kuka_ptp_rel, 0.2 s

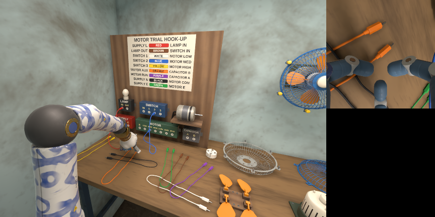R joints -32 4 -18 118 -5 24 69, 540 109 53, 56 8 -83, 54 -79 29, 22, tips 0 -19 133, 16 9 133, -17 9 133. Torso joints 327. Base. Camera -66 -306 547, 88 35 -33, 37 -93 2

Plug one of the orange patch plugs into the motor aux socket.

PTP_REL {A1 0.62, A2 2.39, A3 0.06, A4 -1.28, A5 1.92, A6 -0.35, A7 -1.22}
